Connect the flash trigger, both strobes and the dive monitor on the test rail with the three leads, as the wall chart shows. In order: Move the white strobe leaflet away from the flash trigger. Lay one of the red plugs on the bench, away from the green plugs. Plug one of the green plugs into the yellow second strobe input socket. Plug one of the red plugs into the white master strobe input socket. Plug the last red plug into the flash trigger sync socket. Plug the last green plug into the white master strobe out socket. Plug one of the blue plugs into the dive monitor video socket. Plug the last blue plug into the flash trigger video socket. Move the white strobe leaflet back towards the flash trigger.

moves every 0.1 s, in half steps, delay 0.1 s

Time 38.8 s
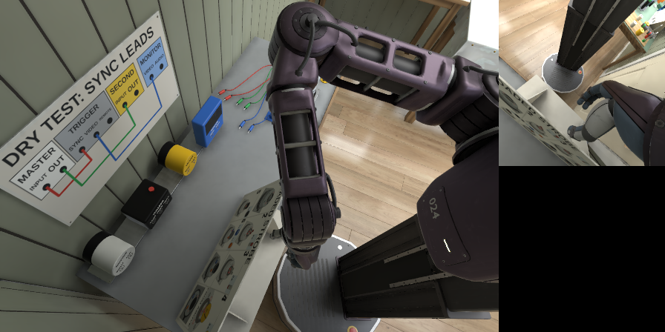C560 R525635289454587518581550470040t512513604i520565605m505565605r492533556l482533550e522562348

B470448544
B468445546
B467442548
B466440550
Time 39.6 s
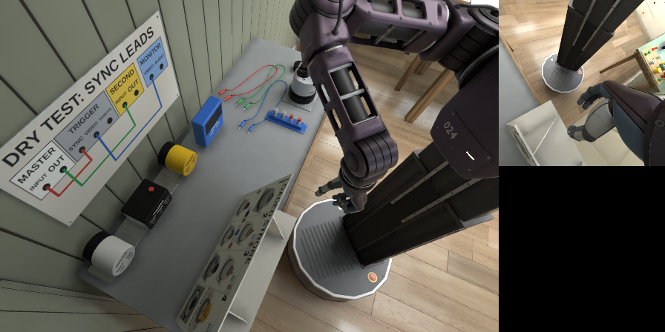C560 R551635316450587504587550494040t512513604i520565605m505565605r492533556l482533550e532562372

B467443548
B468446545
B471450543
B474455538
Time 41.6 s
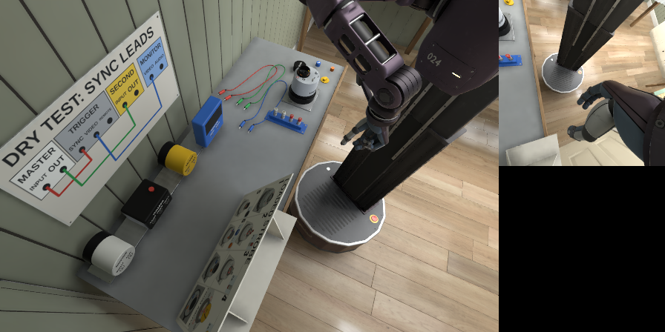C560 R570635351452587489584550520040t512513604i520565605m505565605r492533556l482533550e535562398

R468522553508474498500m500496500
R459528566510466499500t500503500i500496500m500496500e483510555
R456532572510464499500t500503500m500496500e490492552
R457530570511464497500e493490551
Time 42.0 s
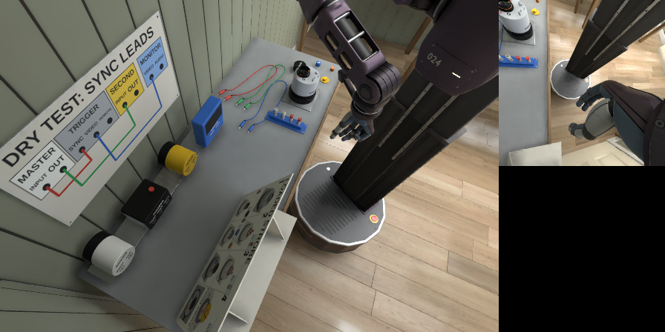C560 R563639362456588485580547538030t513518604i520560605m505561605r492533556l482533550e532565407

R457530570513464498500t500503500i500498500
R455530569513464498500t502518496i499491498m500492498r500501498l500500499
R455530569513464498500t500505500i500497500m500498500r500501500l501500500
R455530569512464500500t502518495i499491498m500491497r500500498l500500499
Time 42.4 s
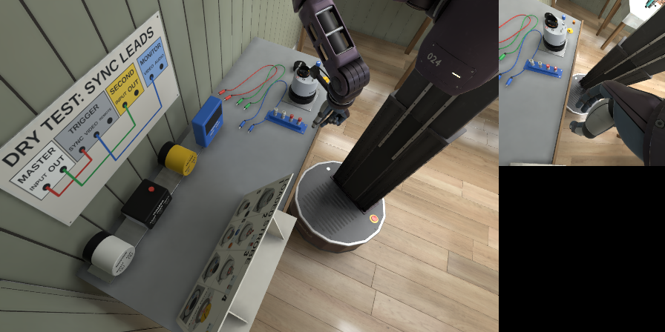C560 R552647379463591480565540564013t513528603i519553604m505554604r492534555l482533549e530566422

R458528568510464499500t499491502i501505501m500504501r500500501l500500501
R458528568511464497500e503504549
R456530567513464498500m500506502
R453530568512464500500
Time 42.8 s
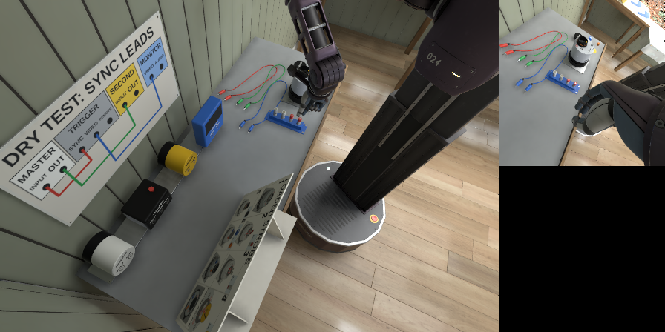C560 R543653392470593479549534580016t513527603i520555605m505555604r492534555l482533550e530567431

R453530568512464500500i500501500
R455530569512462500500
R457528565510464499500
R455528564511464497500
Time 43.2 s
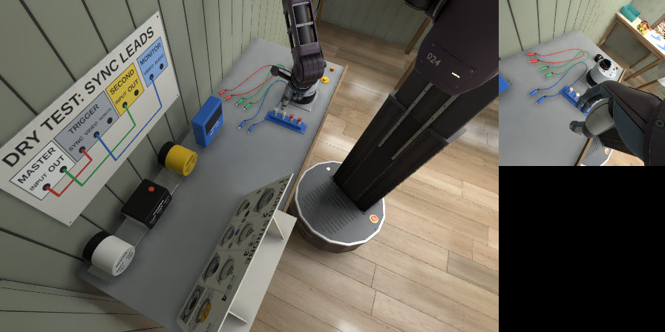C560 R533660407477595479525527593023t513521604i520557605m505557605r492534556l482533550e531569441

R455530564513464498500
R455530564512464500500
R455530564512464500500
R455530564510464499500
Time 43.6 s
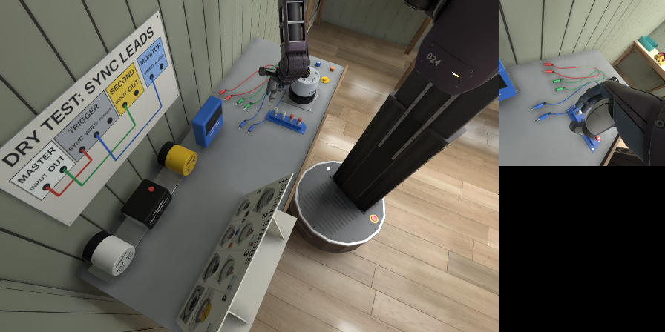C560 R523666421484597482500519598024t513521604i520558605m505557605r492534556l482533550e534572450

R455530564511464497500
R455528564513464498500e523528545
R454528563512464500500e525532546
R454530563510464499500e523526540
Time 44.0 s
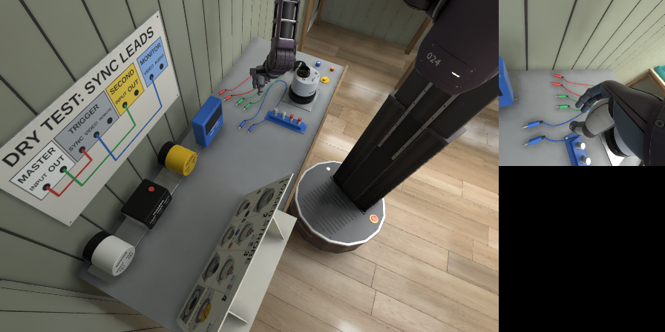C560 R513673435491599486474511596024t513521604i520558605m505557605r492534556l482533550e537577459

R456530563510464499500e521526532
R456530563510464499500e522528530
R456530560510464499500e518526521
R459532557510468499500e515526515
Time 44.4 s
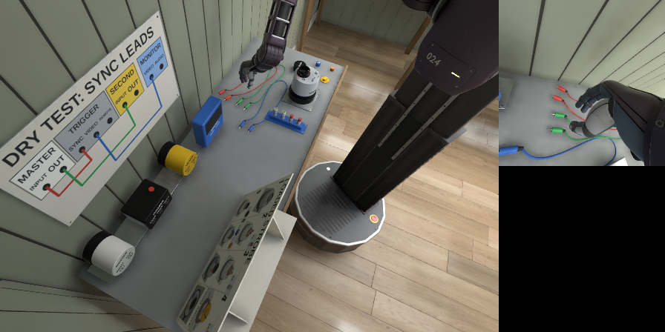C560 R503680450496600492449505586024t513521604i520558605m505557605r492534556l482533550e542583467

R466538550507476499500e509532505
R473546540504484500500e502536492
R484544525502492501500e499536486
R491538516e501534487
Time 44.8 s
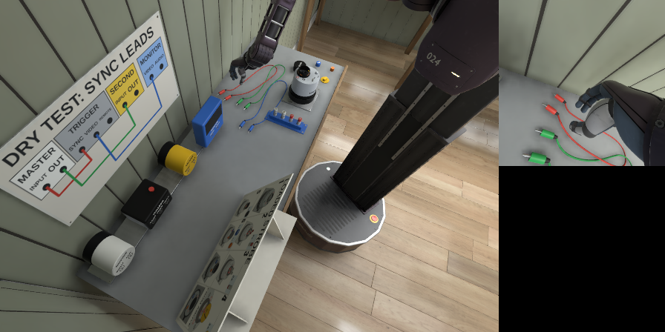C560 R495688461498600497433501575024t513521604i520558605m505557605r492534556l482533550e544590468

R496526507e502528492
R498516504e501518494
Re498506495
hold
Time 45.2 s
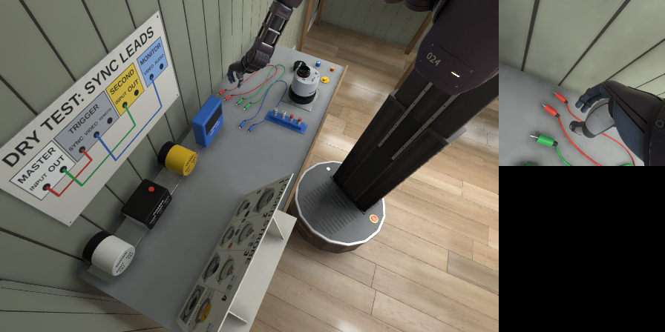C560 R493695464498600497433501574024t513521604i520558605m505557605r492534556l482533550e544595466

R503498499
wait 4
R501498498
hold
hold
R490510492
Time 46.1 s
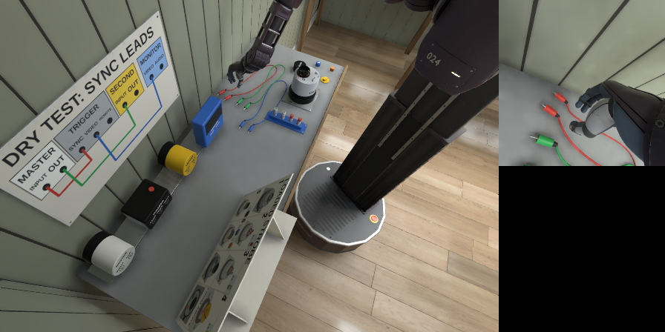C560 R493695464498600497433500574024t513521604i520558605m505557605r492534556l482533550e544595465

R480526487
R473540483
R469546481
R475542484
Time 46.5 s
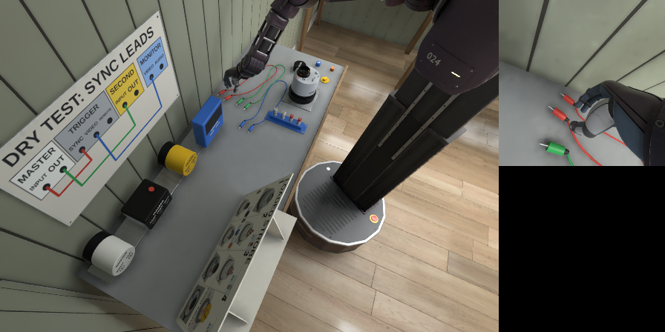C560 R489702462498600497433501574024t513521604i520558605m505557605r492534556l482533550e542600459

R483532489
R494524494
R499518497
R501516498
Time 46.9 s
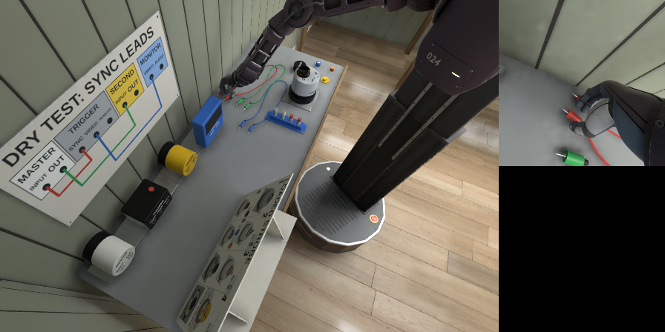C560 R485709460498600497433501574024t513521604i520558605m505557605r492534556l482533550e542610450

R503514499
hold
Rm500502501
hold
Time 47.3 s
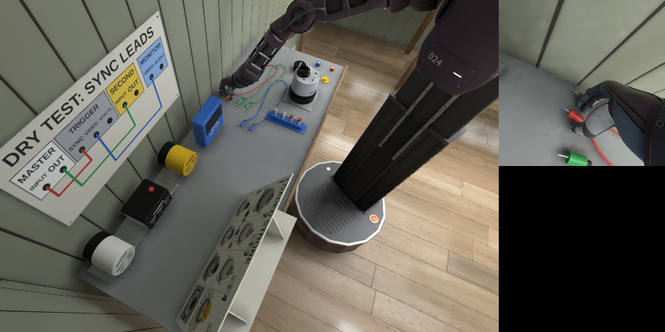C560 R485710460497600497433500574023t512521604i520558605m505556604r492534556l482533550e543613448

hold
R505508496
R505506496i499500501m500503502
R506502494t500500501
R507500492
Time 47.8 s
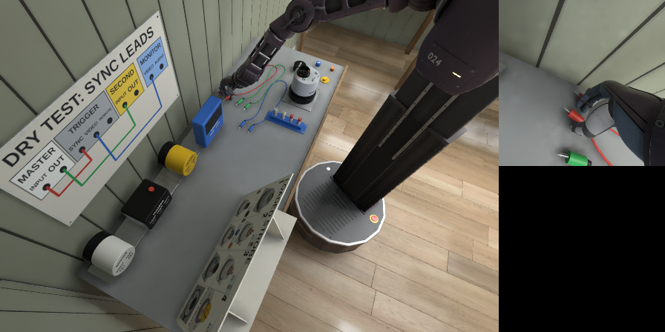C560 R485709459497600497433500574024t512521604i520558606m505557605r492534556l482533550e543612448

R506500494500500500500i500499500
R506500494
hold
Rt500500499
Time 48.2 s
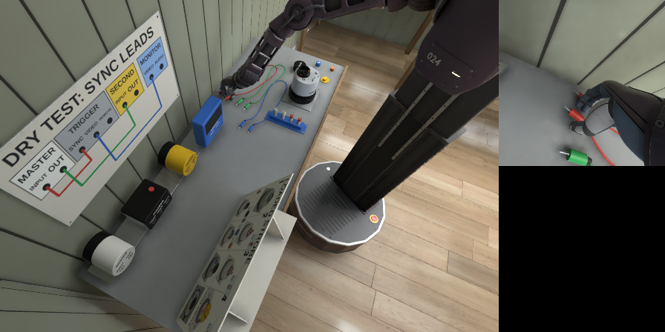C560 R486709459497600498433500574025t512521605i520557606m505559606r492534556l482533550e542611449

hold
Rm500499500
Rt500505500i500493500m500494500
Rt500504500m500494499
Rt500504500i500493499m500493499
Rt500503500i500493499m500494499
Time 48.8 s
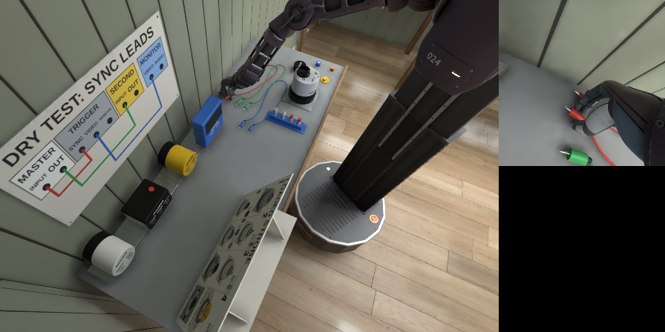C560 R486709459497600498433500574016t513525604i520552606m505555605r492534556l482533550e542611449

Rt500503500i500494499m500495500
Rt500501500i500498500m500496500
Rt500499500i500501500m500496500
Rt500501500i499499500m500499500
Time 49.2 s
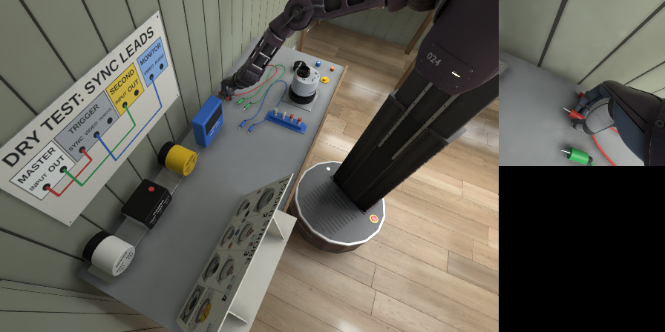C560 R486709458497600497433500574011t512526605i520548606m505550605r492534556l482533550e542611449

Rt501509498i499495499m500498499r500500499l500500499
Rt502517494i498491497m500495497r500500497l500500498
Rt502522492i498489496m499491496
Rt502520492i498489495l501500498
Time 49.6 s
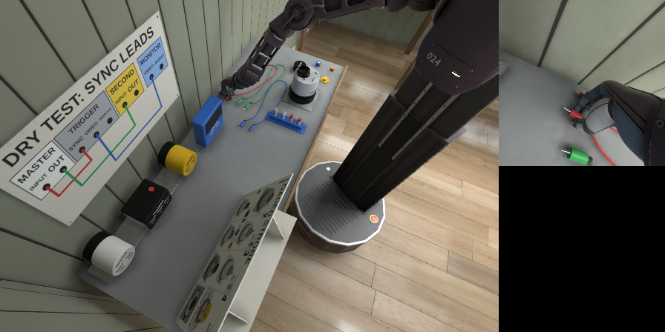C560 R486709458497600497433500574008t513528604i520548606m505549605r492534554l482533549e542611449

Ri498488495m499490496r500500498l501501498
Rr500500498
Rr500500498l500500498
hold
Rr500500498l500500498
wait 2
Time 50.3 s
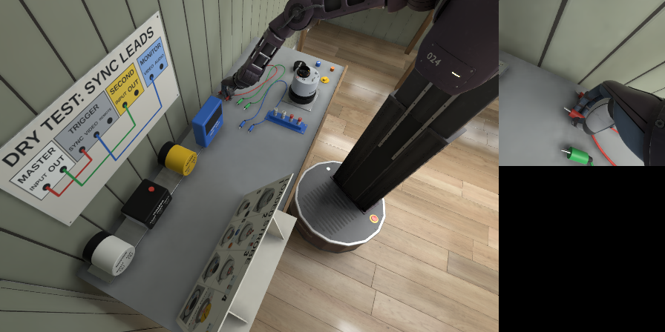C560 R486709458497600497433500574007t512528604i521547605m504549605r492534550l482534545e542611449

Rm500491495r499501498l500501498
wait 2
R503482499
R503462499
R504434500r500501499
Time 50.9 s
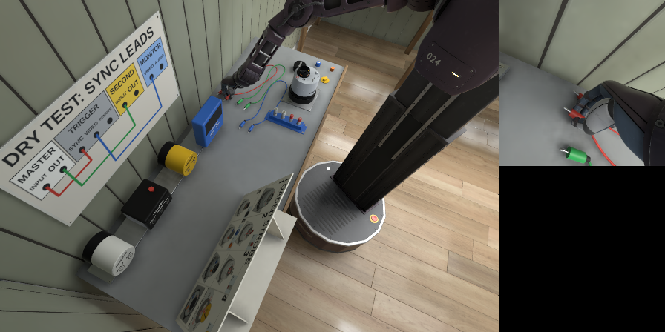C560 R486707458497600498433500574000t513533602i520544604m505546603r491535548l482535543e542610450

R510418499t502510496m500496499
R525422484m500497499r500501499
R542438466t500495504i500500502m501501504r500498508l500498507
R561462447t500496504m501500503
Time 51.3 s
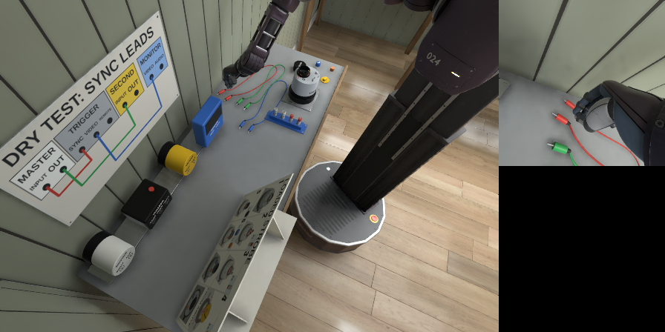C560 R489692456497600497433500574000t513538601i520542604m505542602r491536547l482535543e541596461

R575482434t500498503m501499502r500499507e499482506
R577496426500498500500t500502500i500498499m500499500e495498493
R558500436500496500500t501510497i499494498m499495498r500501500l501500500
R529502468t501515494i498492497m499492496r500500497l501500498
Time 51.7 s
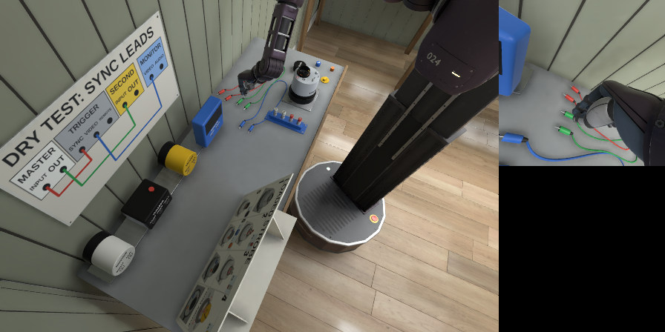C560 R504688443497600497432500573000t513535605i520542605m505543605r492534555l482533550e542592464

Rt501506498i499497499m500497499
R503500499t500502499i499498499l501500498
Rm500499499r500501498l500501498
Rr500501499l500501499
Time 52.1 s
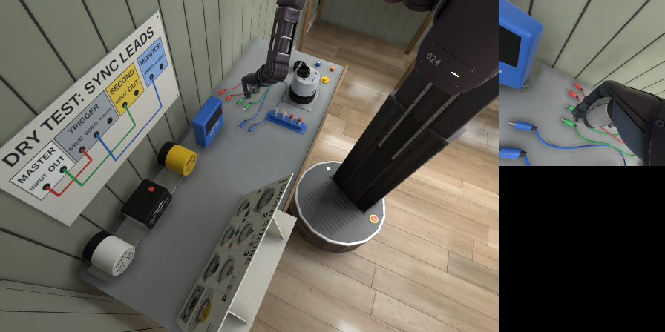C560 R506688441497600497432500573000t512535604i520540605m505541605r492534552l483533548e542593463

hold
hold
R490504510i500501500
R477510521500498500500t501499499i502507502m500504500r500500501l500500501
R467516532t500491500i502513502m500511501r500500502
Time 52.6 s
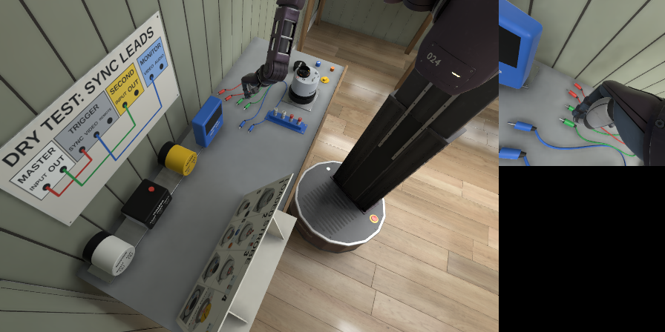C560 R504689442497600497432500573000t512534604i519540605m505541605r492535551l482534547e542593463

R458520539500498500500t500487500i502517501m500515500r500500503l500500501
R455520544500496500500t500488501r500500502l500500501
R453520545502496501500i499509498m500507500r500500502l500500501
R456522542i499504498l500500501
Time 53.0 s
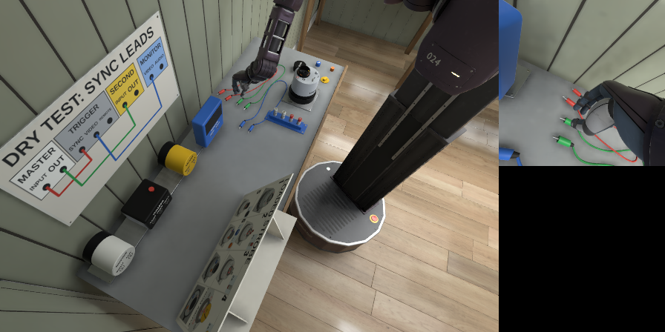C560 R496693450498600497430500572018t512524604i521554607m505555605r492534554l482534548e542595462

R459524537500498500500r500499501l500500501
R469530527500498500500
R482538515
R494540506l501499501
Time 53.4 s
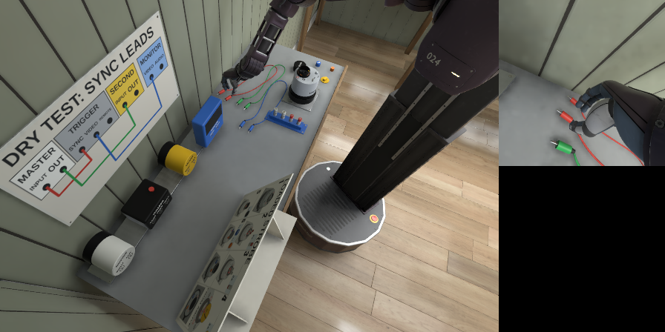C560 R487699457498600497429501570024t513521605i520558605m505558605r492534555l482533549e541600458

R500534500
R501526498
R502520496
R501518498
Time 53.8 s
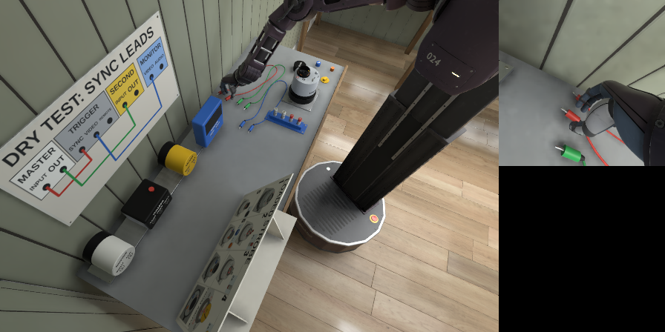C560 R486707458498600497429500570024t512521605i520558605m505558605r492533556l482533550e542608451

R503516499
R503508499
hold
hold
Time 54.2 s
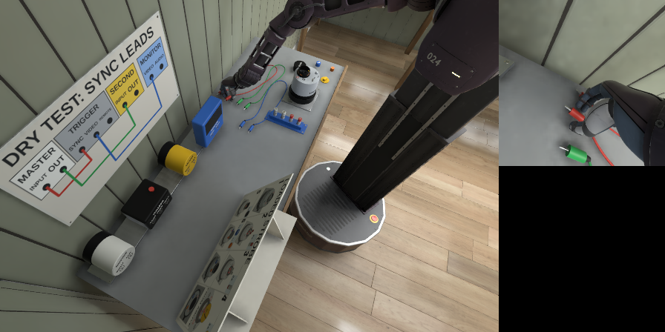C560 R486709458498600497429500570024t513521605i520558605m505558605r492533556l482533550e543611450

R501502498t500506499i500497500m500495500
R501500498
hold
Rt500504500i500497500m500495500
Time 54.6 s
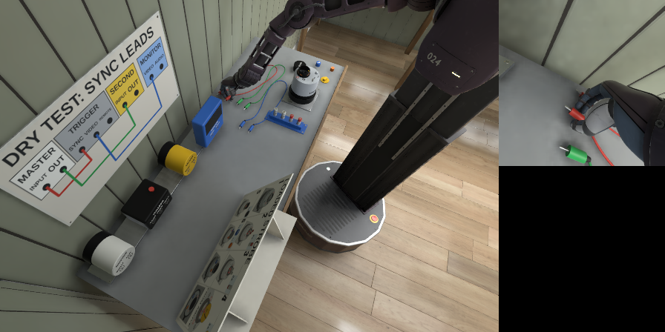C560 R486709458498600497429500570017t513525604i520555605m505554605r492533556l482533550e543611450

R504498497i500497500
Rt500503500i500497500m500496500
Rt500504500i500497500m500495500
Rt500499500i500497500m500501500
